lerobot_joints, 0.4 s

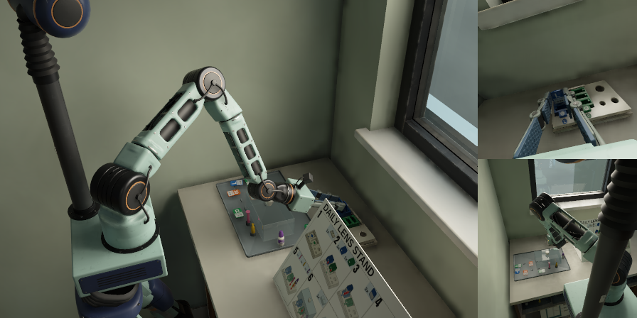R joints -40 64 -30 115 9 -51 -151, 670 97 77, 89 2 -45, 3 -100 0, 28. Torso joints 385. Base. Camera 63 -978 1110, 22 79 -58, 96 -29 -4
{"j1.pos": -40.1, "j2.pos": 63.7, "j3.pos": -30.0, "j4.pos": 115.2, "j5.pos": 9.4, "j6.pos": -50.9, "j7.pos": -151.4, "grip.pos": 20, "t1.pos": 385.2, "forward.pos": 0.0, "left.pos": 0.0, "turn_left.pos": 0.0}

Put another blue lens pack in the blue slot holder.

{"j1.pos": -39.9, "j2.pos": 65.3, "j3.pos": -29.5, "j4.pos": 114.3, "j5.pos": 10.1, "j6.pos": -51.5, "j7.pos": -151.4, "grip.pos": 14, "t1.pos": 386.3, "forward.pos": -0.1, "left.pos": 0.0, "turn_left.pos": 0.0}
